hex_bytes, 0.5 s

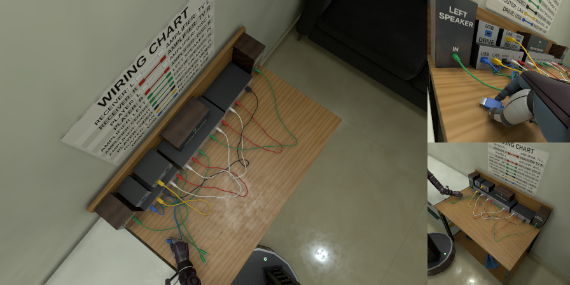R -188 1226 -146, -50 83 26, 2 -29 96, 3, tips 13 33 104, 12 62 108, 5 37 57, -8 35 51, -18 34 46. Base. Camera 1240, 0 97 24, 100 0 0

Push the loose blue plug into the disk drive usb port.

80B80E806A14800930F09800800800800800800800800800800800800800800800800800800
